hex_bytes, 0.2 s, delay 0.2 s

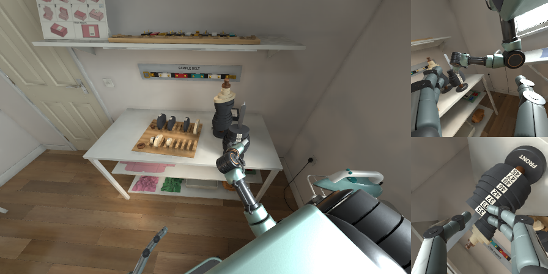R 185 528 521, 41 36 83, -69 72 3, 29, tips 0 -24 145, 12 22 147, -12 22 147. L -79 475 39, 82 -5 56, 54 40 -75, 126, tips 0 75 145, 12 -74 147, -12 -74 147. Base. Head -26 43. Camera 784, 0 68 73, 100 0 0

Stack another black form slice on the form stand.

7A492E80D7018F8914C598008008008008008008008008007FD7FB7FD800800800000800800800800800800800800800800800800800800
